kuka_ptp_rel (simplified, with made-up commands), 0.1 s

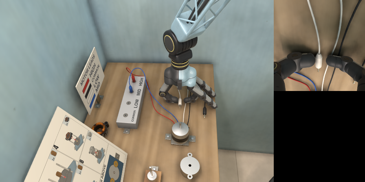R joints -14 64 -18 91 41 36 127, 750 43 4, -6 10 -99, -93 -38 1, 19, tips 0 -20 158, 30 125 157, 0 23 159, -30 125 157. Torso joints 638. Camera 522 577 725, 43 -52 -74, -85 -50 -13

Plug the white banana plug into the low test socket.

PTP_REL {A1 0.01, A2 -0.05, A3 0.01, A4 0.08, A5 0.01, A6 -0.04, A7 -0.04}
GRIP(18.0)
